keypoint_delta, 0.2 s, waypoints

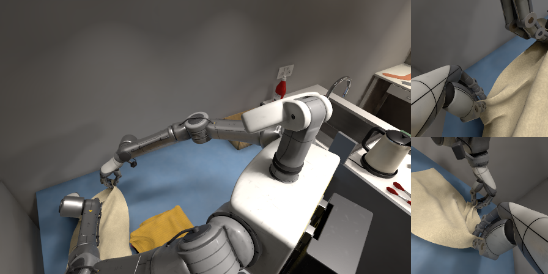R -392 967 740, 0 100 0, -89 0 -45, 1, tips 18 46 131, 26 63 135, 7 62 134, -11 59 131. L -523 1024 627, -4 100 6, 61 7 -79, 0, tips 18 -47 131, 25 -64 136, 6 -64 135, -11 -58 132. Base. Camera 1081, 4 66 75, 100 -5 0

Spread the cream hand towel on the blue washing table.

R500481499497500498505500502t501517493i497485494m500493497r500500500 L499480500498501503503501496t501483493i497516494m500508497r500500500 B500500500
